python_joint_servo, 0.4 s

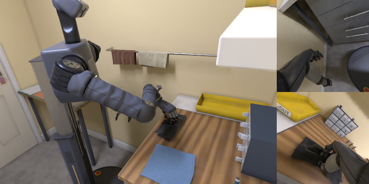R joints 59 10 -93 91 20 -102 115, 518 -19 167, 9 -6 -99, 83 -55 11, 20, tips 15 31 123, 21 64 125, 4 68 124, -13 64 122, -28 66 109. L joints -35 47 -29 118 -4 -50 56, 201 260 3, -26 0 -97, -97 0 26, 85, tips 15 3 125, 21 -97 125, 4 -96 125, -13 -97 122, -27 -95 107. Torso joints 829. Base. Camera 321 -833 768, 2 90 -44, 99 -6 -8
right.servo_j([1.028, 0.181, -1.617, 1.580, 0.352, -1.785, 2.007])
right.gripper.move(0.020)
right.move_thumb(0.015, 0.031, 0.123)
right.move_index(0.021, 0.064, 0.125)
right.move_middle(0.004, 0.068, 0.124)
right.move_ring(-0.013, 0.064, 0.122)
right.move_little(-0.028, 0.066, 0.109)
left.servo_j([-0.605, 0.826, -0.500, 2.062, -0.063, -0.873, 0.976])
left.gripper.move(0.085)
left.move_thumb(0.015, 0.003, 0.125)
left.move_index(0.021, -0.097, 0.125)
left.move_middle(0.004, -0.096, 0.125)
left.move_ring(-0.013, -0.097, 0.122)
left.move_little(-0.027, -0.095, 0.107)
torso.move(0.829)
base.move(0.000, 0.000, 0.000)

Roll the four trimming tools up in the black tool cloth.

right.servo_j([1.031, 0.226, -1.522, 1.571, 0.480, -1.716, 1.922])
right.gripper.move(0.003)
right.move_thumb(0.016, 0.042, 0.121)
right.move_index(0.020, 0.057, 0.124)
right.move_middle(0.004, 0.062, 0.124)
right.move_ring(-0.013, 0.060, 0.122)
right.move_little(-0.028, 0.062, 0.109)
left.gripper.move(0.084)
left.move_little(-0.028, -0.098, 0.106)
